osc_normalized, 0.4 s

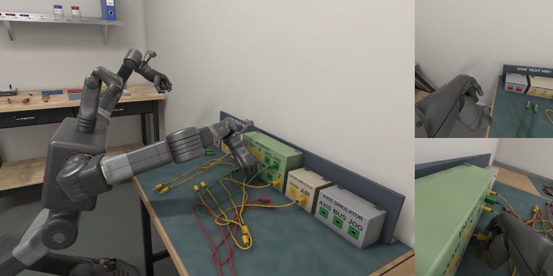R 706 -157 25, 37 5 -93, 15 -99 1, 3, tips 18 34 106, 18 59 108, 6 45 63, -10 43 56, -22 42 51. L 438 313 272, 34 -35 -88, -72 -70 0, 13, tips 17 -27 106, 17 -67 108, 6 -44 74, -10 -40 66, -21 -39 59. Base. Camera 231 -990 531, 29 89 -35, 95 -30 2

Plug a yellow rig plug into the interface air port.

[0.037, 0.007, 0.000, 0.000, 0.000, 0.000, 1.00, 0.000, 0.000, 0.000, 0.000, 0.000, 0.000, 0.000, 0.000, 0.000, 0.000, 0.000, 0.000, 0.000, 0.000, 0.000, 0.000, 0.000, 0.000, 0.000, 0.000, 0.000, 0.72, 0.000, 0.000, 0.000, 0.000, 0.000, 0.000, 0.000, 0.000, 0.000, 0.000, 0.000, 0.000, 0.000, 0.000, 0.000, 0.000, 0.000, 0.000]
